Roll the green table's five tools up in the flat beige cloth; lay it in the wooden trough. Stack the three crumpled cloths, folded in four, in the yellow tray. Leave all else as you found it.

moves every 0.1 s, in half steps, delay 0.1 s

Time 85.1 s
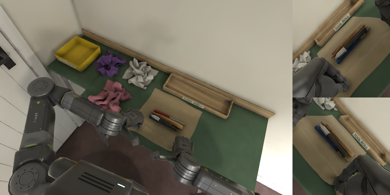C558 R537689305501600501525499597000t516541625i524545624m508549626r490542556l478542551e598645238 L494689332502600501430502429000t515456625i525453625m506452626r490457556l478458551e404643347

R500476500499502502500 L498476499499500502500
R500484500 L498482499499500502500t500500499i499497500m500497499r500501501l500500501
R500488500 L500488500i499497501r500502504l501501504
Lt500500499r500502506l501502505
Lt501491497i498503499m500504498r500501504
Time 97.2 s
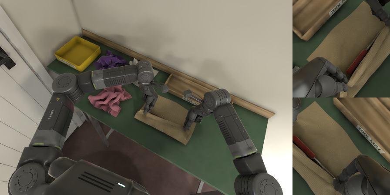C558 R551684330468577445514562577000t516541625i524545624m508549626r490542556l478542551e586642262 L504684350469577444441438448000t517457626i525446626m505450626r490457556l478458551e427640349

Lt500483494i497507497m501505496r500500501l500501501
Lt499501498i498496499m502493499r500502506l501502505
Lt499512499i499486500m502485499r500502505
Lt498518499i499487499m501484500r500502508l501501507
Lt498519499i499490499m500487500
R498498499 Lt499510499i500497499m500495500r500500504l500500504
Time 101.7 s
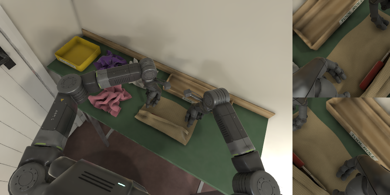C558 R556687338473584453518552583026t515526625i524568626m506568625r490540566l479539560e585642264 L510687360473583451438446443027t515474624i524432625m506433625r490460566l479461560e432641349

R504498505
R502498501501500498500
R498498499
hold
hold
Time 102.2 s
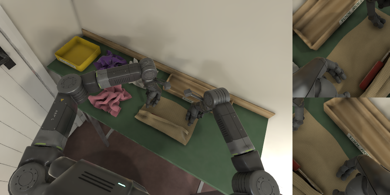C558 R556687339474585454518551584026t515526625i524568626m506568625r490540566l479539560e584642264 L510687360473583451438446443027t515474624i524432625m506433625r490460566l479461560e432641349

hold
R495488496506502499500 L501488496505498496500
R492478494511504499500e512488484 L503478490510496490500
R486464492520506497500 L503466482516494482500
R481460488525506497500 L504462478519494479500e460484502
R477466485528508496500 L503466472521492476500
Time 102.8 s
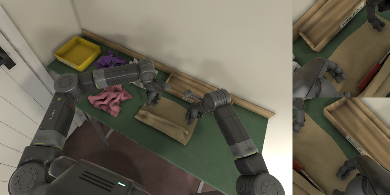C558 R555684338474588461521545587026t515526625i524568626m506568625r490540566l479539560e587640261 L511684358479587456437454438027t515474624i524432625m506433625r490460566l479461560e428640349

R475478483531508496500 L501476468521492476500
R473486479531508496500 L498486466519492475500
R471492478531506496500 L498490466519494475500
R471492478532506497500 L498492466521494473500
R471492478532506497500 L498492466521494473500
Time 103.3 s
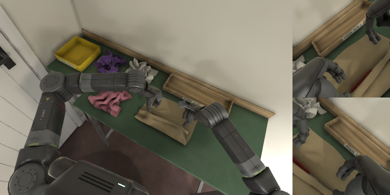C558 R548679335476596489528517594026t515526625i524568626m506568625r490540566l479539560e594642248 L512679351503596474434483427027t515474624i524432625m506433625r490460566l479461560e414639349

R471492478534506496500 L500492464521494473500
R471494478534506496500 L500494464519494475500
R475502481531506496500 L498502466517494475500
R478510483527504498500 L499510472515496477500
R483516489521502499500e505520481 L501516478512498481500
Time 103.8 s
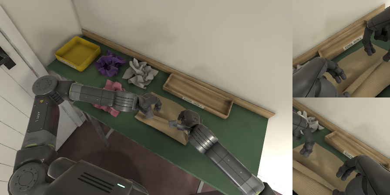C558 R542678331479596518533489594026t515526625i524568626m506568625r490540566l479539560e597648240 L513678343527596491437511423027t515474624i524432625m506433625r490460566l479461560e407645348

R489514494516500499500 L501514486509500489500
R495508496 L500510493e496506499
R497502498 L500502497501500498500e497498500
hold
hold
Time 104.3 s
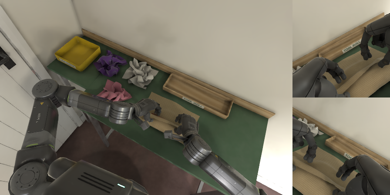C558 R540681330480594527533481592026t515526625i524568626m506568625r490540566l479539560e598649238 L514681341533594496438519424027t515474624i524432625m506433625r490460566l479461560e406647347

hold
R500502500 L500502500
R503504502 L502504504
R505506506 L505506506
R506506509 L507506510
R504504511 L507504513
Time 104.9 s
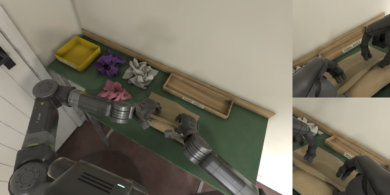C558 R541682332480594527533481592026t515526625i524568626m506568625r490540566l479539560e597650239 L515682343534594496438519424026t515474624i524432625m506433625r490460566l479461560e407648347

R506500512 L508500516
R506496512 L508500516
R507496510 L509500517t499501500
R509500512 L511500516
R507500513 L511500516
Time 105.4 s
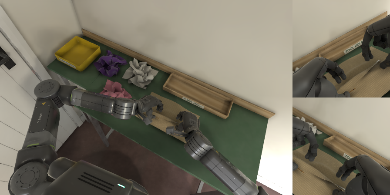C558 R542683335480594527533481592026t515526625i524568626m506568625r490540566l479539560e597650240 L517683347533594496438519424027t515474624i524432625m506433625r490460566l479461560e408648348

R507502513 L509502514
R507504513 L508504516
R506506512 L509506514
R506508512 L507508513
R506508509 L506510512
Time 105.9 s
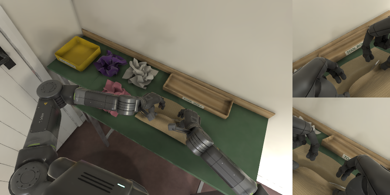C558 R544684339480594527533481592026t515526625i524568626m506568625r490540566l479539560e596651241 L520684351533594496438519424027t515474624i524432625m506433625r490460566l479461560e410649348

R506512509 L506510512
R504516505 L506512509e504500501
R502520504 L505518506
R502520501t498494501 L502520504
R500520500t498491502 L500522503t498502501
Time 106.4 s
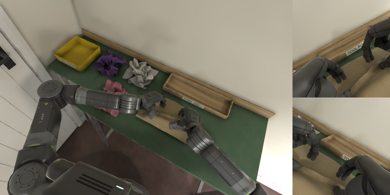C558 R545686341480594528533480592018t517534623i524568626m506568625r490540566l479539560e596653242 L521685353534594496438519424024t517472623i524432625m506433625r490460566l479461560e411649348

Rt497488502
L500518500t497507502
Lt496511503
Rt500499500 Lt495514503
Rt500501500 Lt498506501
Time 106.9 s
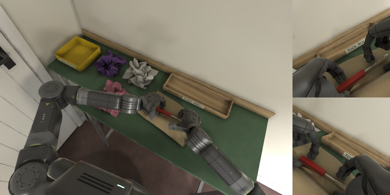C558 R545689341480594527533481592030t514523625i524568626m506568625r490540566l479539560e596654242 L521689354533594496438518424028t514475625i524432625m506433625r490460566l479461560e411650348

Rt501503500
hold
R500496497 L497496498t501499500
R500496497 L497496498t501497499
hold
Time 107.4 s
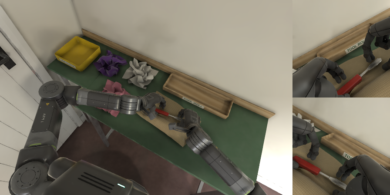C558 R545688340480594527533481592027t515526625i524568626m506568625r490540566l479539560e596653241 L521688354533594496438519424029t514476625i524432625m506433625r490460566l479461560e410650348

L500496497
Lt501499500
hold
R500492497 L498490499
R501476498 L499476502
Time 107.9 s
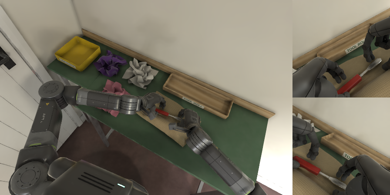C558 R545688340480594527533481592027t515526625i524568626m506568625r490540566l479539560e596653241 L521688354533594496438519424026t515474624i524432625m506433625r490460566l479461560e410650348

R507462490496498499500e506470499 L489460504499502504500
R517454478488496499500e510456490 L474452508497504510500
R526454462482494497500 L457452513495506516500
R533458450478494496500 L445458516491506521500
R537464445475492496500 L439464517492506524500
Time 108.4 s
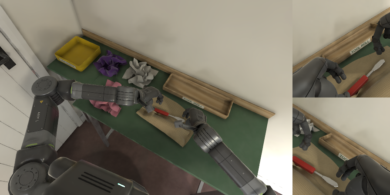C558 R551678333481597516530490595027t515526625i524568626m506568625r490540566l479539560e598644238 L513678356524597492434510425026t515474624i524432625m506433625r490460566l479461560e406641348

R537466448475492496500 L441466515492508524500
R530472457480494497500 L450472512493506520500
R520480467485496496500 L464480508495504514500
R511488479490498497500 L478488503497502508500
L490494500499502504500
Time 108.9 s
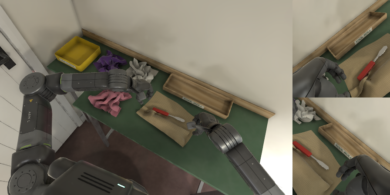C558 R558672323484599500525504597027t515526625i524568626m506568625r490540566l479539560e600638232 L502672359509599486431496428026t515474624i524432625m506433625r490460566l479461560e401636347

hold
hold
hold
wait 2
R500500500 L500498500
L502500501
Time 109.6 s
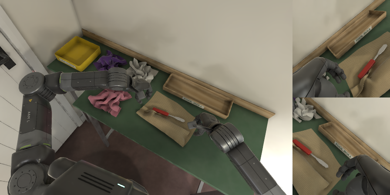C558 R558672323484599499525505597027t515526625i524568626m506568625r490540566l479539560e600638233 L501672359508599486430496428026t515474624i524432625m506433625r490460566l479461560e402636347

R500500500
L498500499
hold
hold
R494504501501504498500t500498500i500502500m500502500 L501504496502500501500t500503500i500497500m500497500e504494501
R490510503502508497500t500493500i500507500m500507500 L503512492506500502500t500505500i500495500m500495500
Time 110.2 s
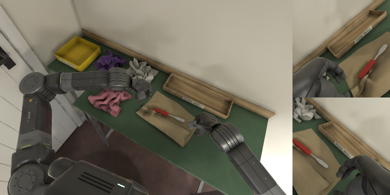C558 R558673324484599500526505596027t515526625i524568626m506568625r490540566l479539560e600639233 L502672359508599486430496428027t515474624i524432625m506432625r490460566l479461560e402636347

R485520503502512494500t500491500i500509500m500509500 L504522488509498504500
R482524504502516491500 L507528485511498506500
R478528506501516488500m500504500 L508534483512498507500
R478528506501516488500t500498500 L508534483514500505500
R482530504502514491500 L503534487511500506500
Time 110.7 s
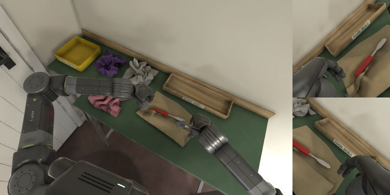C558 R554680325492600502538501592045t515517625i524577626m506577625r490540566l479539560e598640239 L503680356503600496431499427036t515478624i524427625m506428625r490460566l479461560e405637348

R486526502500510493500e491504521 L503534487508500506500
R490520503 L502528491
R496512502500502497500 L502520494503500502500
R497508500 L500510497
hold
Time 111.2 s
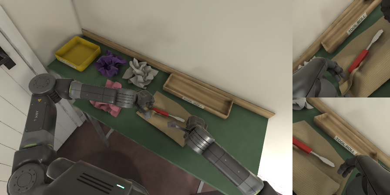C558 R552685326495600503543500590046t515516625i524577626m506577625r490540566l479539560e597641242 L504687355500600500431500427036t515478624i524427625m506428625r490460566l479461560e407639348

R500498497
R500498497
hold
R498500499 L498500499
R498506499 L498504499
R498514499 L498508499
R498520499 L500510497
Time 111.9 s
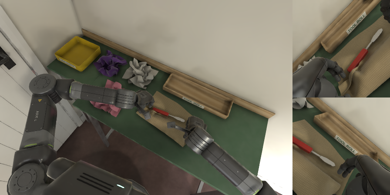C558 R552686326495600503543500590046t515516625i524577626m506577625r490540566l479539560e597642243 L504687355500600500431500427036t515478624i524427625m506428625r490460566l479461560e407640348

R500518497 L500510497
R501512498 L500508497
R500506497 L498504499
R498502499
R498500499
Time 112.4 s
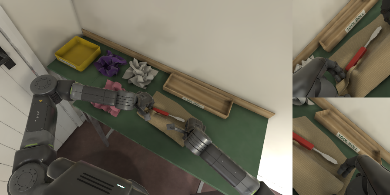C558 R552690326495600503543500590046t515516625i524577626m506577625r490540566l479539560e597644242 L504690355500600500431500427036t515478624i524427625m506428625r490460566l479461560e407641348

hold
hold
Rt500504500i500496500m500497500 Lt500497500i500502500m500502500
Rt500506500i500494500m500495500 Lt500495500i500504500m500504500
Ri500494500m500495500 Lm500504500
Rt500505500i500494500m500495500 Lt500496500i500504500m500504500
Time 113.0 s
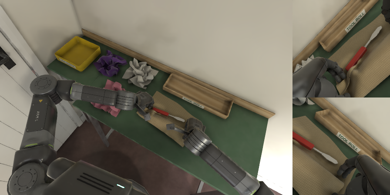C558 R552690326495600503543500590036t515521625i524572626m506573625r490540566l479539560e597644242 L504690355500600500431500427029t515474624i524431625m506431625r490460566l479461560e407641348

Rt500505500i500494500m500495500 Lt500496500i500504500m500504500
Rt500505500i500494500m500495500 Li500504500m500504500
Rt500505500i500494500m500495500 Lt500497500i500504500m500504500
Rt500505500i500494500m500495500 Lt500496500i500504500m500504500
Rt500505500i500494500m500495500 Li500504500m500504500
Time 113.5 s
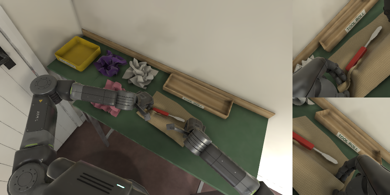C558 R552690326495600503543500590021t515528625i524563626m506566626r490540566l479539560e597644242 L504690355500600500431500427018t515470624i524436625m506437625r490460566l479461560e407641348

Rt500505500i500494500m500495500 Lt500496500i500504500m500504500
Rt500505500i500493500m500495500 Lt500496500i500504500m500505500
Rt500505500i500493500m500494500 Lt500496500i500504500m500505500
Rt500505500i500493500m500494500 Lt500496500i500504500m500505500
Rt500506500i500493499m500494500 Lt500496500i500505500m500505500
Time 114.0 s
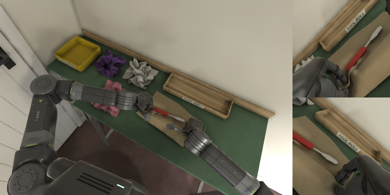C558 R552690326495600503543500590005t515535625i524553626m506557626r490540566l479539560e597644242 L504690355500600500431500427006t515464624i524442625m506444625r490460566l479461560e407641348

Rt500506500i500493499m500494500 Lt500496500i499505500m500505500
Rt500506500m500494500 Lt500496500i499505500m500505500
Rt500507499i499497499m500494499 Lt500495500i500505500m500505500
Rt500508499m500494499 Lt500495500i500505500m500506500
Rt500506499i498499500m500498499 Lt500493499i500506499
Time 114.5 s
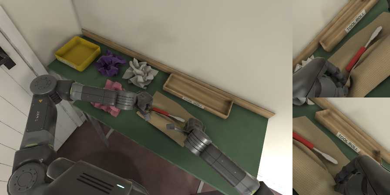C558 R552690326495600503543500590000t515539626i525550626m507551626r490540566l479539560e597644242 L504690355500600500431500427000t515462626i524448626m507449626r490460566l479461560e407641348

Rt501512496i498496498m499494497r500500499l500500499 Lt500493498i499504499m499504498
Rt502521492i497491496m498490494r500500497l500500497 Lt501484494i498508497m499507495r500500498l500500498
Rt502525490i496488495m498487493 Lt502476491i496510496m498511494r500500497
Rr500500497 Lt502474490i496511495m498512494l501500497
Rr500500497l501501498 Lr500500497
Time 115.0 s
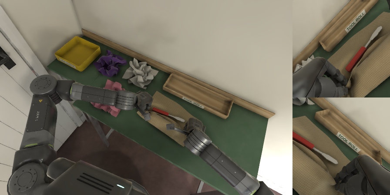C558 R552690326495600503543500590000t514542625i524550626m503548625r490540563l479540557e597644242 L504690355500600500431500427000t514461625i524450626m505451626r490460564l478461558e407641348

Rl501501498 Li497510496r500500497l501499498
Rr500500497l501501498 Ll500500498
Rr500500497l500500498 Lm502505497r500500497l500500498
Rl500500498 Lt503482492l500500498
Rr500501497l500500498 Lm501505496r500500497l500499498
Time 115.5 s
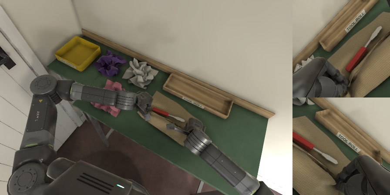C558 R552690326495600503543500590000t514542625i523551626m502548625r490540559l479540554e597644242 L504690355500600500431500427000t517454624i524448626m507455624r491460560l479460554e407641348

Rl500501498 Ll500499498
Lm498506496r499499498l500499498
Rr500501499l500501499 Lt500482492l500499498
Li496515494
Rr500501499 Lr500499499
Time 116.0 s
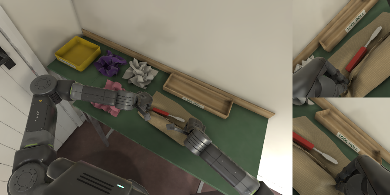C558 R552690326495600503543500590000t514542625i523551626m502548625r490541557l478542552e597644242 L504690355500600500431500427000t517454624i525447627m506456623r490459557l478459552e407641348

R500496497r499501499l500500499 L500496497
R496490495 L498492496r500498499
R496484492r500501499 L498486493i494512495
R494478488 L494482491m499505497
R493474487r500501500 L494480491
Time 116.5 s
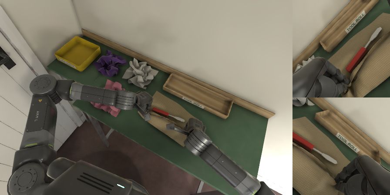C558 R551688325495600503543500590000t514542625i523551626m502548625r490542556l478542551e597644242 L503688354500600500431500427000t517453623i526448626m506457623r490457556l478458551e407641348

R491472488 L493480492i495513495
R493478490 L495482494
R494484491 L495486494
R498490493 L496490495
hold
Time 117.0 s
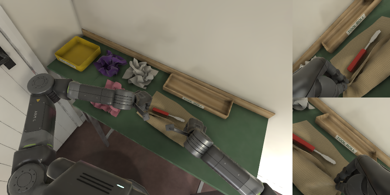C558 R550683323495600503543500590000t514542625i523551626m502548625r490543556l478542551e597641242 L502684352500600500431500427000t517453624i525447627m506458623r490457556l478458551e406639348

hold
hold
R494492491 L495490494
R487486480500498500500 L491482486
R479480469500496500500e503484492 L485474476
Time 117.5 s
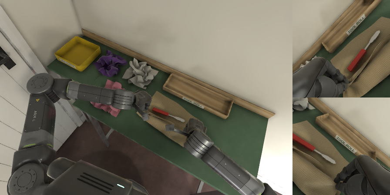C558 R549682321495600503542500591000t514542625i523551626m502548625r490543556l478542551e597641241 L501683351500600500431500427000t517453623i525447627m506458622r490457556l478458551e406638348

R473480459500494500500 L479472469e490480497
R470486454497494500500 L474478462499500502500
R468494453496494502500 L472490458496500502500
R468504453495494504500 L471502455495500504500m499503498
R471514455495494504500 L470510454495500504500
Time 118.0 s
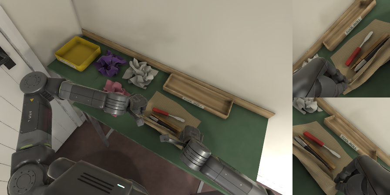C558 R542679310494600501538502593000t514542625i523551626m502548625r490543556l478542551e598639239 L495679342499600498431498427000t517453623i525446627m506459622r490457556l478458551e402635347

R475520461495494504500 L473518457495500504500
R477520467496494502500 L475520463495500504500
R484516475496494502500 L481518473496500502500
R488512483 L486512479497500500500
hold
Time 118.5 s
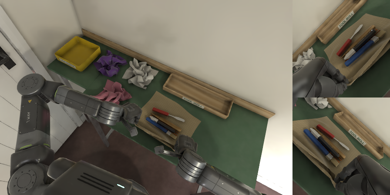C558 R537684303492600497534506594000t514542625i523551626m502548625r490543556l478542551e599641237 L490684334497600495431494427000t517453623i525446627m505460621r490457556l478458551e399638346

L496500495
hold
hold
R500498497
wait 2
R498500499499500502500 L498498496499500502500
R498500496 L496500492496500502500
R498500496496500502500 L493500487495500504500
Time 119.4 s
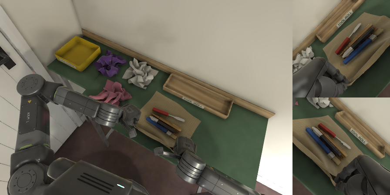C558 R536685302491600496533506594000t514542625i523551626m502548625r490543556l478542551e599642237 L489684333496600493431492428000t517453623i525446627m505460621r490457556l478458551e399638346

R498502493496500502500 L489500484492500504500
R496502495496500502500 L489498481492500504500
R495504494496500502500 L489498481492500504500
R496502495496500502500 L491500483494500505500
R498502493496500502500 L491500486494500505500e500492500
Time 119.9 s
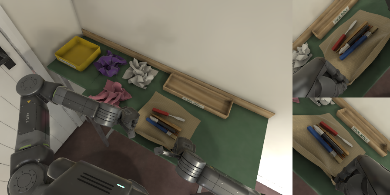C558 R536686301490599493533511594000t514542625i523551626m502548625r490543556l478542551e599642237 L486685329493599486432485428000t517453623i525446627m505460621r490457556l478458551e398638346

R499502494496500502500 L493500487495500504500
L494498491496500502500
hold
R498498499
hold
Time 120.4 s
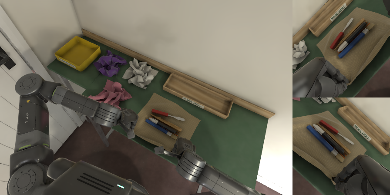C558 R536686301489599491533513593000t514542625i523551626m502548625r490543556l478542551e599642237 L485685327491598483432482429000t517453623i525446627m505460621r490457556l478458551e398637346

Lt501483493
hold
Rt503519492i498490496m503493496r500500501l500500501
Rt502504497i500502499m504504499r500498503l500500503
Rt501487500i500514501m502516501r500499505l501498507
Rt500481500i499519500m501517500r500498505l501498504
Rt498477501i499518499m501521501r500499504l500499503
